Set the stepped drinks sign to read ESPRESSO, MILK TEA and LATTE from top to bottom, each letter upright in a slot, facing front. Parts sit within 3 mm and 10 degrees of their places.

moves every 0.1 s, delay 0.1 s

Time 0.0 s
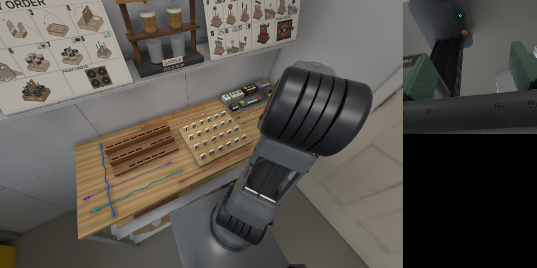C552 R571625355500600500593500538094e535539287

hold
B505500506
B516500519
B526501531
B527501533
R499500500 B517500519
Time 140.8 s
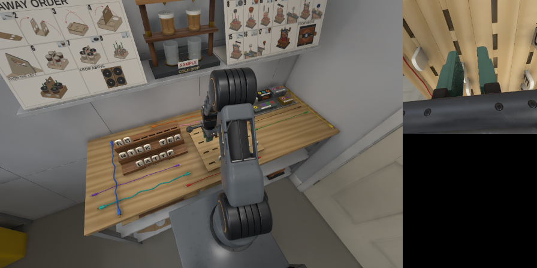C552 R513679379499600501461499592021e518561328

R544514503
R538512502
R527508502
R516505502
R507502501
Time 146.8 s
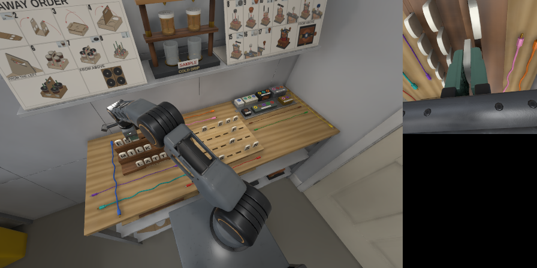C552 R415667372498600505461495592007e474582320

R497506507
R498505506
R500507503
R500509501
R500510500499500499500
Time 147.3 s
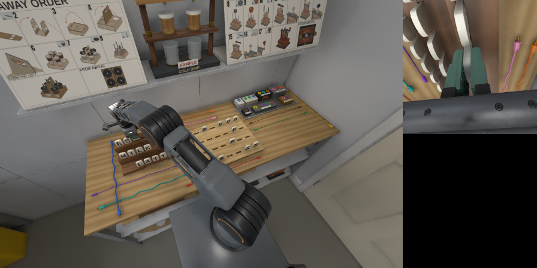C552 R413670375498600504461496592007e473587322

R500509500
R500505500500500500500
hold
hold
R500500500500500500514
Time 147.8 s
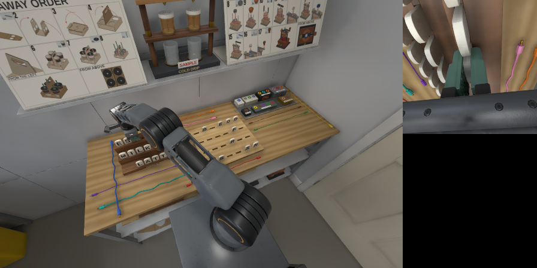C552 R413674375499600503461497592007e472590322

hold
hold
hold
hold
hold
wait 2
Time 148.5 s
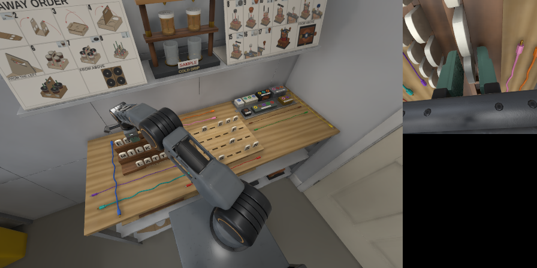C552 R413674375499600503461496592021e472590322

hold
hold
hold
hold
hold
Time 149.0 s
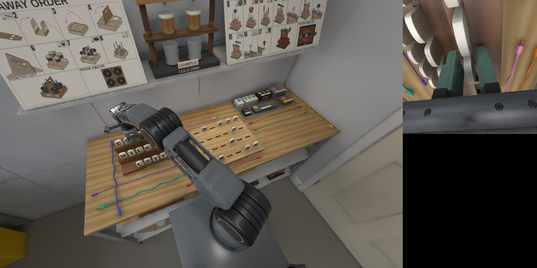C552 R413674375499600503461496592021e472590322

hold
R500496500502500501500
R500491500505500502500
R502484500507500503500
R505479500508500504500
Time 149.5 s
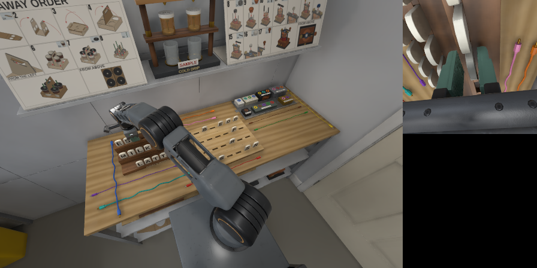C552 R414671375497600508461491592021e473584320

R514478501507500503500
R524482502505500501500
R536490504500500500500
R546497504496500499500
R551501505494500497500
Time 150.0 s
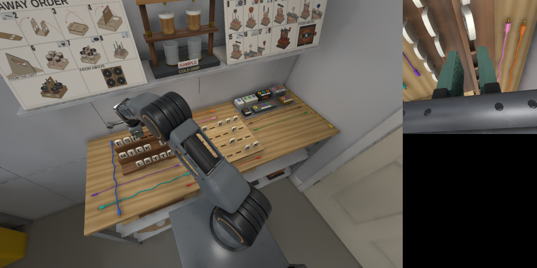C552 R424662376493598516461482591021e481571318

R553503505492500496500
R553505504492500496500
R553506504493500497500
R553506504496500498500
R552506505
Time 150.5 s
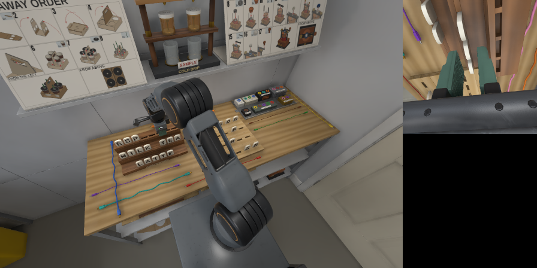C552 R453664379498600503461496592021e493564321

R553507504
R552508504
R552509505499500499500
R552510505
R552511504
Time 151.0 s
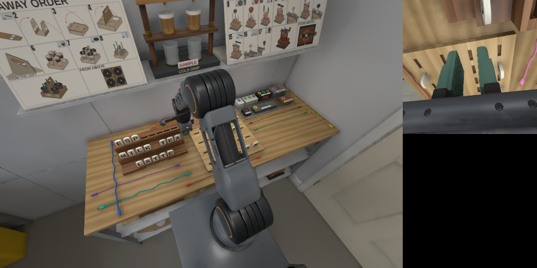C552 R482668381499600502461498592021e506560324

R552512504
R551512505
R551513505
R551514504
R551515503499500499500
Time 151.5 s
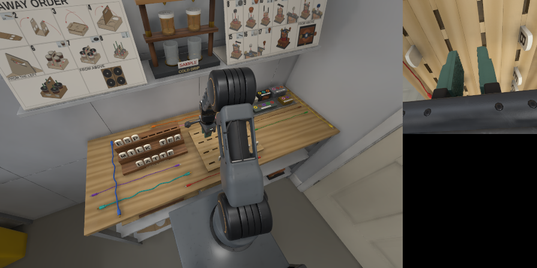C552 R511675383499600501461498592021e519561328

R551515504
R550515504
R546513504
R539512503
R527508503
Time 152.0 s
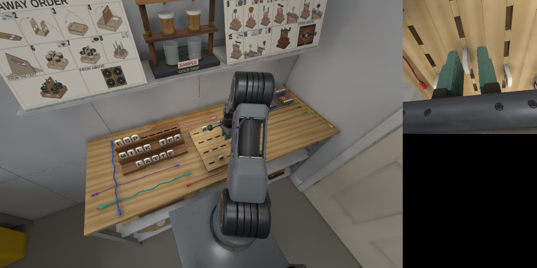C552 R540684385499600500461500592021e535568334

R516505502
R507502500
R502500500
hold
hold
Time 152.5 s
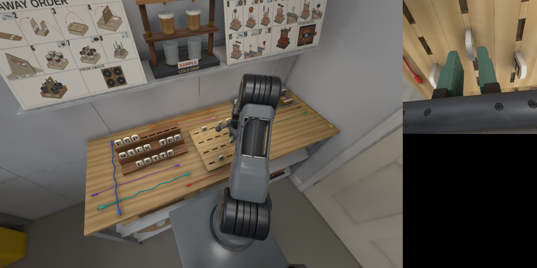C552 R546686386500600500460500592021e538569335

hold
R500512500
R500523501
R500523501
R500517500
R500509500
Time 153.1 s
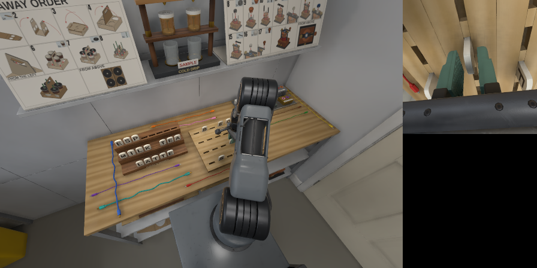C552 R546693386500600500460500592021e538574338

hold
hold
hold
R500500499500500500479
hold
hold
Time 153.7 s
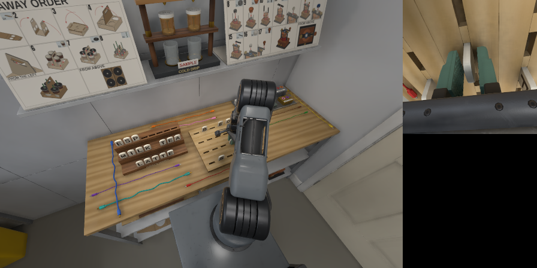C552 R546695386500600500460500592021e539575339

hold
hold
hold
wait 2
R500496501
R499491500
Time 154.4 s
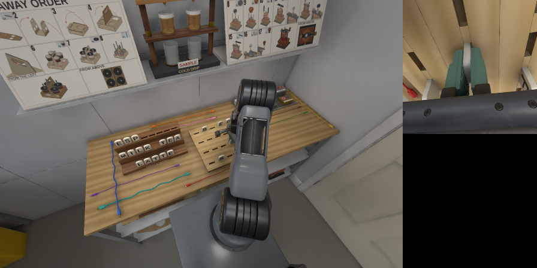C552 R546695386500600500461500592007e539575339

R498483500
R496477499
R487474499
R477475498
R465478498
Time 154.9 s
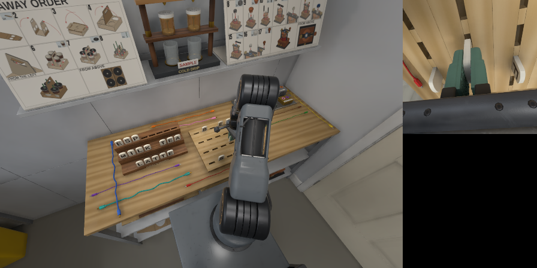C552 R543686386500600501461499592007e536568335

R456482497
R450484496
R449486495501500501500
R448486496
R448487496
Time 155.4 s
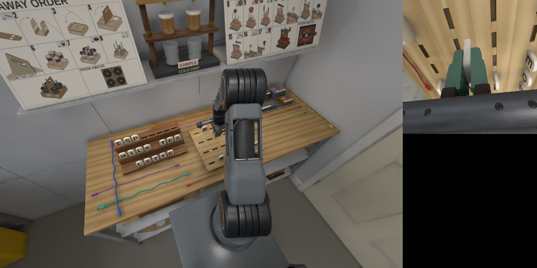C552 R520676384500600501460499592007e523561329

R448488496
R449489496501500501500
R448490496
R447491496
R447492496
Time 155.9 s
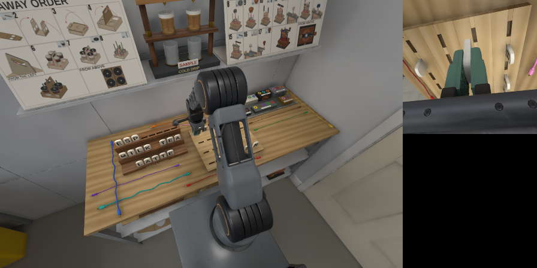C552 R491669382499600503461497592007e510559324

R448493496
R448495495501500501500
R447498495
R447499496
R447500496
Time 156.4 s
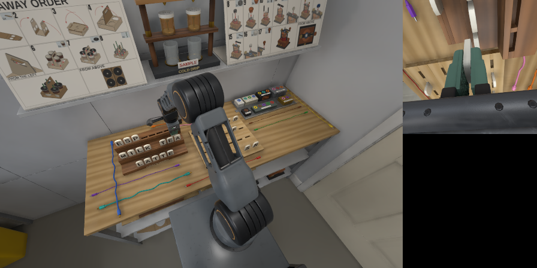C552 R462666379499600503461496592007e497563322

R447501496501500501500
R448502496
R453502496
R460502497
R472502498501500501500
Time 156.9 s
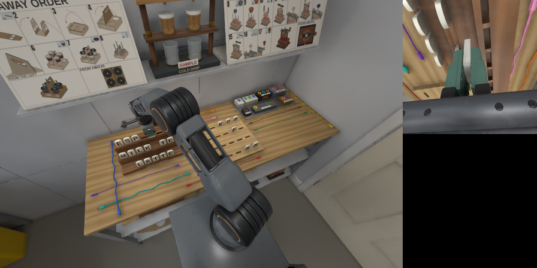C552 R433666377499600504461496592007e483573322

R484501498
R493500499
hold
hold
hold
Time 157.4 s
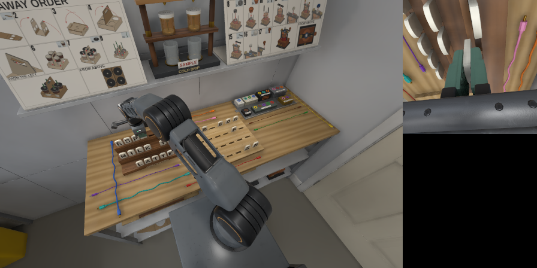C552 R424667376498600505461495592007e479578321

R499502505
R497504508
R497506508499500500500
R498505506499500500500
R499507503499500499500
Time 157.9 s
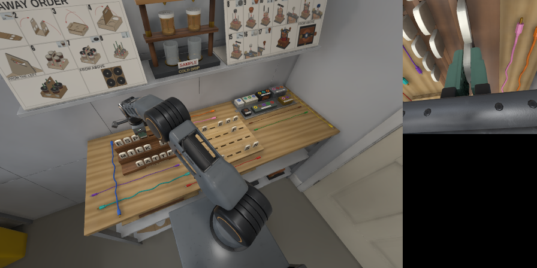C552 R423669379498600504461495592007e478581323

R500509501
R500510500
R500509500
R500506500
hold
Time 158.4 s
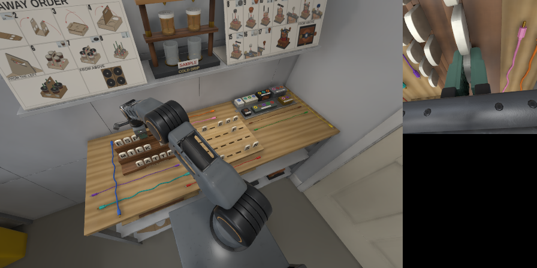C552 R423674380499600503461496592007e477585324

hold
R500500500500500500514
hold
hold
hold
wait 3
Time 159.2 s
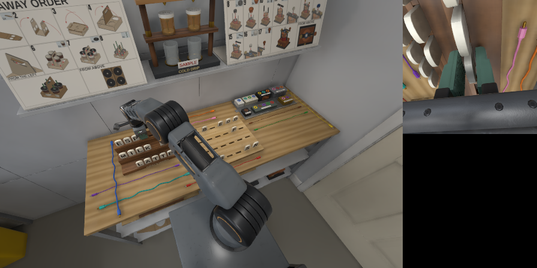C552 R423674380499600503461496592021e477585325

hold
hold
hold
hold
R501496500501500501500
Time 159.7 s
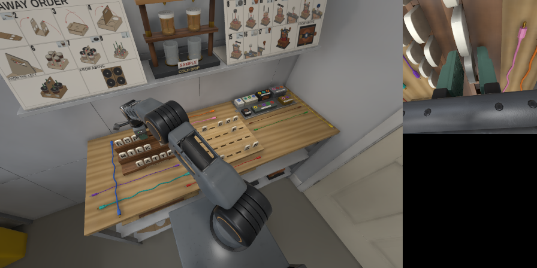C552 R423674380499600504461496592021e477585325

R501492501503500502500
R505486502506500502500
R511483504508500503500
R523484508507500503500
R534489513504500502500
